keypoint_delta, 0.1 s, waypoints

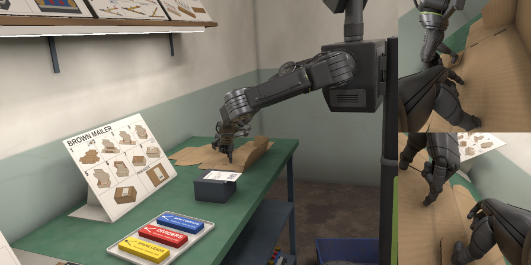R 56 501 1643, -24 97 -3, -90 -23 -37, 31, tips 13 9 91, 13 70 92, 5 37 63, -8 34 56, -18 33 50. L 89 504 1527, 0 100 0, 7 0 -100, 47, tips 11 1 104, 13 -81 104, 5 -36 62, -8 -34 56, -18 -33 50. Base. Camera 517, -2 24 97, 100 9 0

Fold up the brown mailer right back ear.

R509475520504501502496498499t501500500i500500500m500500500r500500499l500500500 L500517497499500515501500486t501490500i502515502m500500499r500500500l500500500 B500500500
